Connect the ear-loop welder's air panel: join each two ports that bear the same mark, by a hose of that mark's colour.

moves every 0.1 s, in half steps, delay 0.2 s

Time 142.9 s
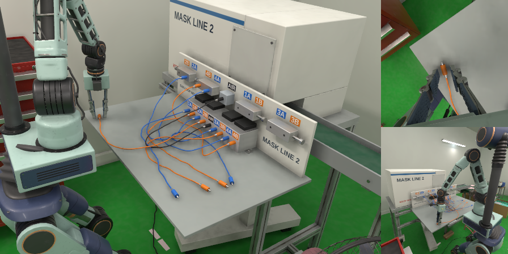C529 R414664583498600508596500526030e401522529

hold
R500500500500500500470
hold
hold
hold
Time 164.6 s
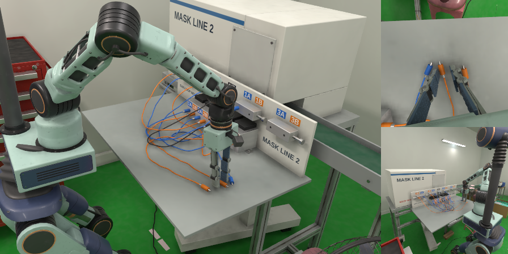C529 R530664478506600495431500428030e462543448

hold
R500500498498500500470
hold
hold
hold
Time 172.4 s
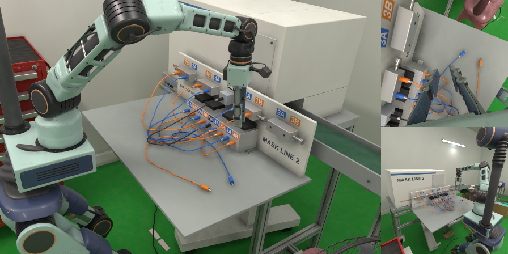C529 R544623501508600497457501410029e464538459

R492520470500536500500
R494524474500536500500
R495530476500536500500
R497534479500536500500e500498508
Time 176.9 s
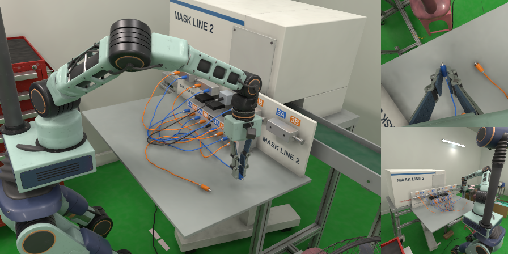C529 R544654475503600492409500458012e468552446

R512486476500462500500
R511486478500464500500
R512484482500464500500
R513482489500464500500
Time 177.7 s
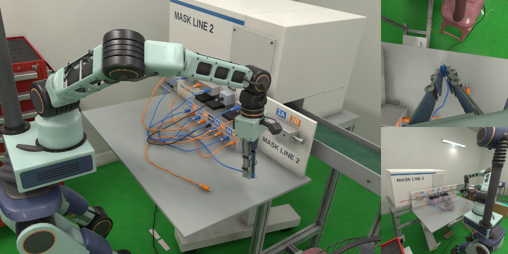C529 R550647469507600496450500414012e467555439

R513472550500462500500
R512472548500462500500
R512472548500464500500
R512474548500464500500
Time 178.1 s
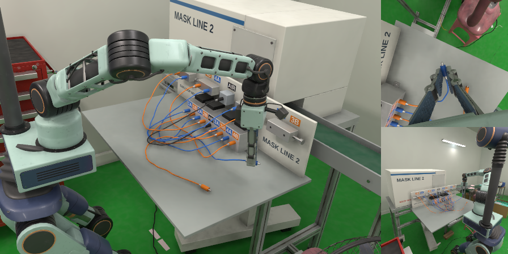C529 R553641478508600498476500403012e470556443

R514474548502464500500
R514474548502464500500
R512474548500462500500
R512474546500462498500
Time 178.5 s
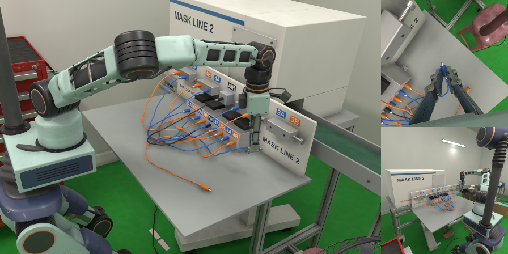C529 R556635489508600500504500400012e474557448

R516480549500464498500
R518490549500464500500
R518500547500466500500
R519508543500470500500
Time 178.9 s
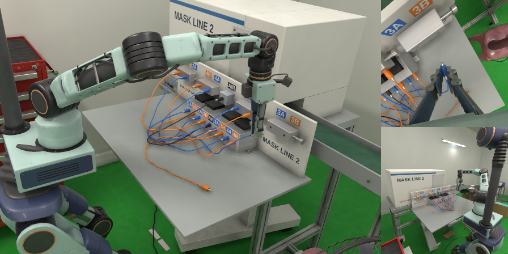C529 R559630498508600503529500404012e477558452

R517508535500476498500
R513508525500482498500
hold
R501500504500498500500
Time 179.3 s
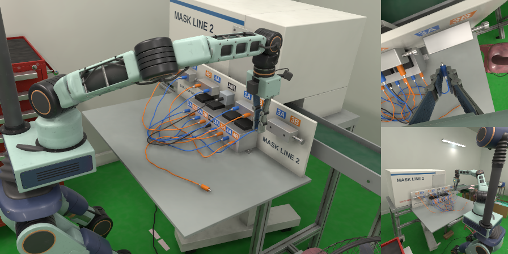C529 R563631507507600504550500413012e483563459

R500500500
hold
hold
hold
R512502501
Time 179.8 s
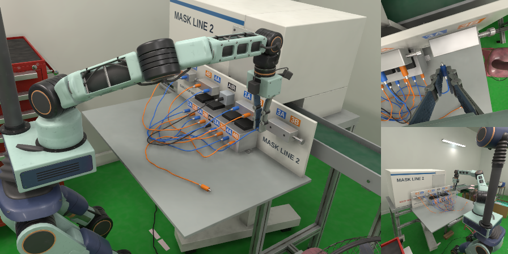C529 R563631509507600505553500415012e483563460

R526504502
R526504504
R519500508
R520496513501500496500
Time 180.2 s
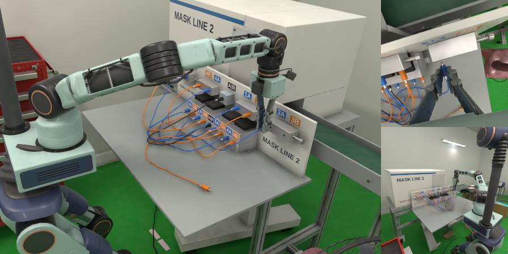C529 R567632509507600505553501416012e486566463

R527496516501500494500
R534496520504500493500
R539494525507500489500
R539494525
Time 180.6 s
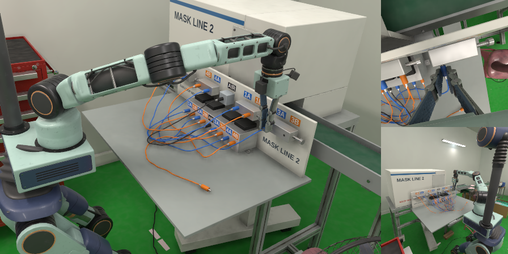C529 R569632510505600504554500416012e488568468

R531494519
R520496513504500491500
R509498504502500492500
R500500500501500496500
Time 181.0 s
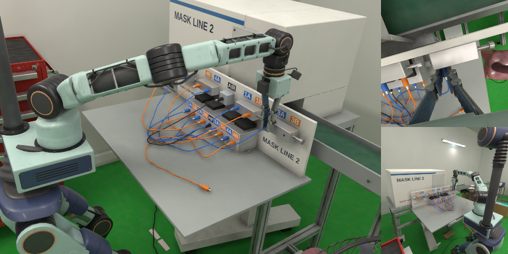C529 R570632511506600504554500416012e489569469

R491500494500500498500
R491502494500500500500
hold
hold
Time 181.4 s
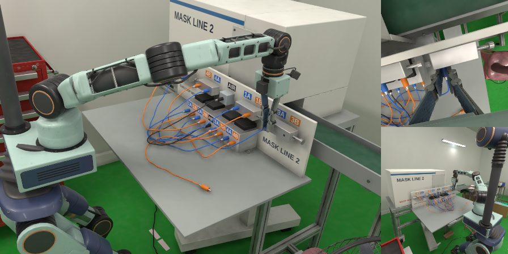C529 R570632511508600504554500416012e487567466

R491500496500500502517
hold
R495500497
hold
hold
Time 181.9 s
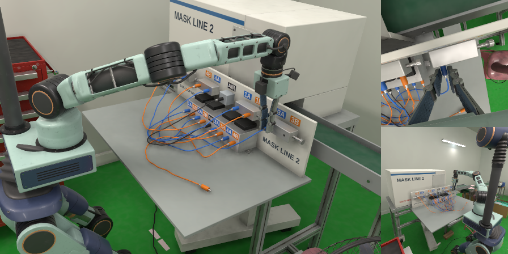C529 R569632510507600504554500416023e487567466

hold
R497486497500502500500
R493462496500504500500
R475452484500514500500
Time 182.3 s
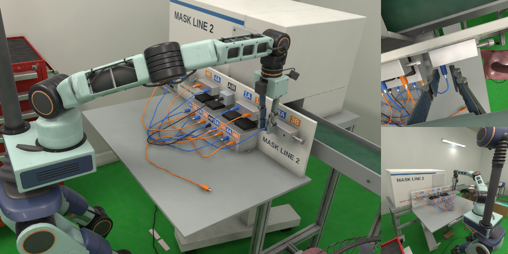C529 R569632510507600504554500416029e487566466

R453464465500526500500
R435480451500534500500
R430492447502536500500
R427498449502536500500
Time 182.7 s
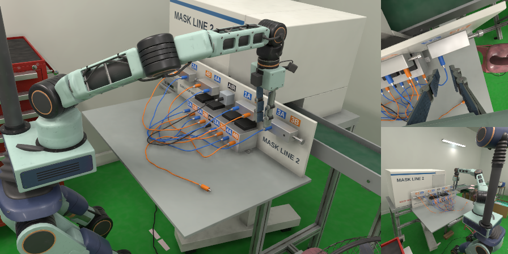C529 R562624505508600503541499409029e478557457

R428500447500538502500
R430500447500538502500
R430504447502538502500
R435510451502536502500
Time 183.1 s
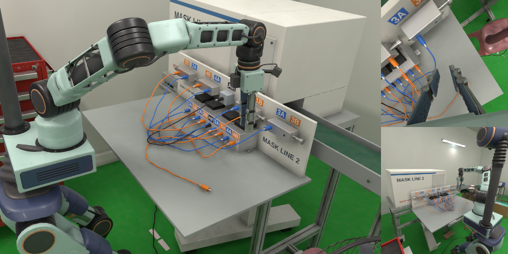C529 R547623495509600501517499401029e467549447

R438518455500538502500
R446530459500538502500e451480481
R451542464502538502500e461488483
R458552468502536502500e472490490
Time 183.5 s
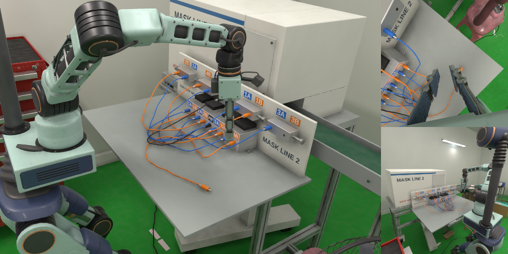C529 R533625484509600499488500401029e452541440

R461562471500536502500e483492494
R469570475500538500500e493498496
R474576480500538500500
R477566485500530500500
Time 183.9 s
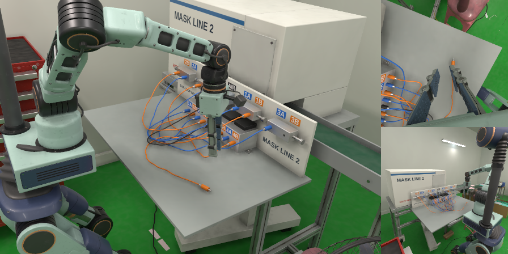C529 R522638476508600496457500410029e445538437

R484550488500522500500
R490530492500514500500
R497512497
hold
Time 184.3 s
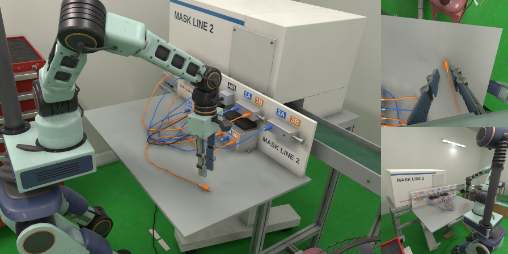C529 R517652473507600495439500421029e446539438

hold
hold
R500516500
R500532500500502500500
R500544502
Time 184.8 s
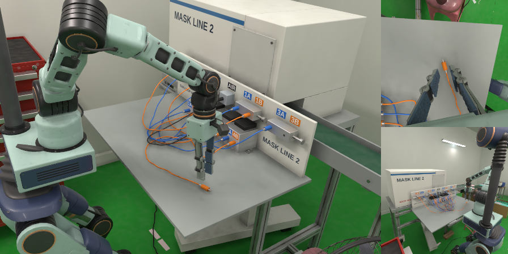C529 R517653473507600495438500421029e447540437

R500546502
R500538500
R500526500
R500514500
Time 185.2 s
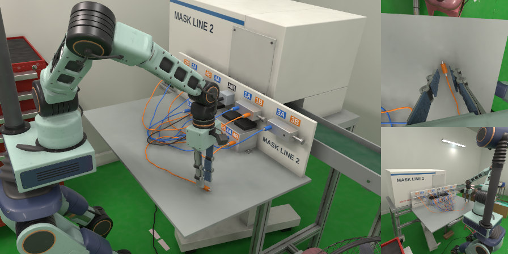C529 R517662473507600495437500422029e452543437

hold
hold
R500500500500500500471
hold
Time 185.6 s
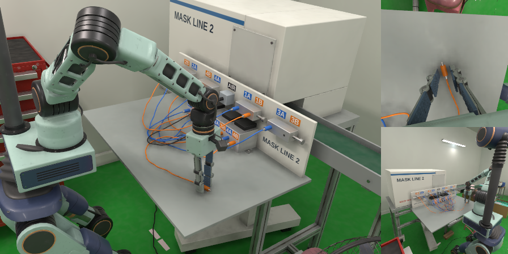C529 R517665473507600495438500422029e453544437

hold
hold
hold
hold
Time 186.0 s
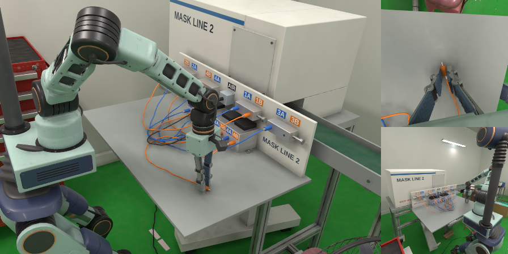C529 R517665473507600495438500422013e453544437

hold
hold
R510476492
R524456483500498500500
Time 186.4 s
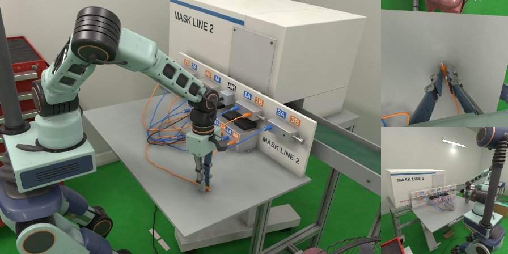C529 R517665473507600495438500422012e453544437

R554454477500496500500
R586466474500496500500
R603474472500494500500
R605476470500494500500
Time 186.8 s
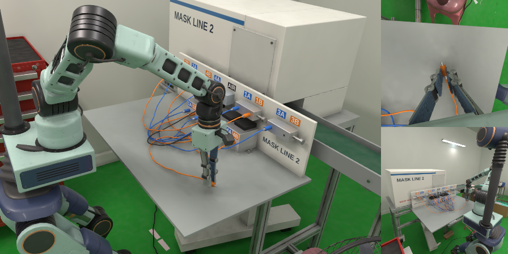C529 R526657469507600495439500421012e454546436

R603476472498494498500
R600476475498494498500
R596470484498486498500
R582466498498476498500
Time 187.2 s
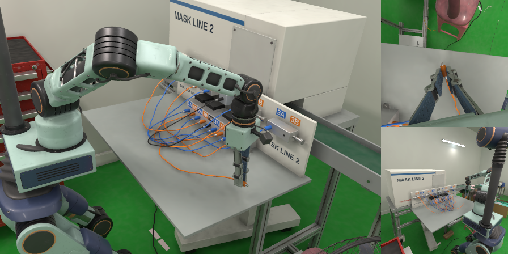C529 R546652463506600496442500418012e464555437

R553466518498468498500
R526468532498464498500
R510470539498462498500
R505472540498460498500
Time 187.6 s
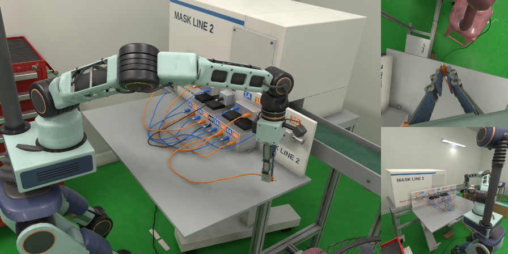C529 R563645463507600497456500410012e474563443

R505474540500462500500
R505472540500462500500
R505472540500462500500
R505472540500462500500
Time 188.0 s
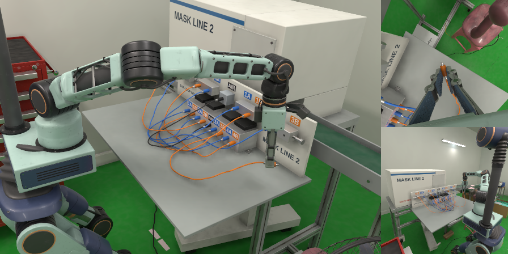C529 R565639472509600498484500401012e476562446

R507472541500462500500
R508474539500462500500
R509480541500462500500
R513488544500464500500
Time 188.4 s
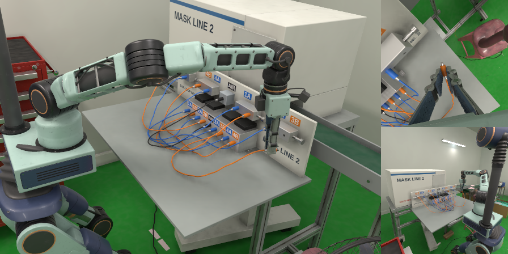C529 R566633480509600501514500401012e478562450

R516498547500466500500
R519506545500468500500
R516510536500474498500
R513508525500482498500
